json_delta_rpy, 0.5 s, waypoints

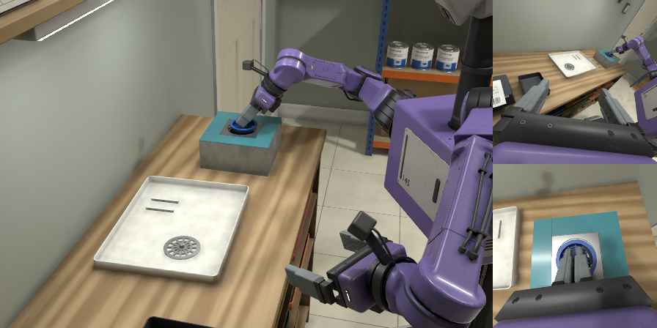R 429 -443 112, 56 -24 -79, -38 -93 1, 8. L 497 349 273, 31 -88 -37, -92 -38 13, 94. Base. Camera 749 937 793, -20 -84 -50, -97 23 0

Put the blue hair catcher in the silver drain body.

{"right": {"position": {"x": 5.1, "y": -1.8, "z": -12.0}, "grip": 0.00}, "left": {"position": {"x": 0.1, "y": -0.1, "z": 0.1}}, "base": {"forward": 0.3, "left": 0.0, "turn_left": 0.0}}
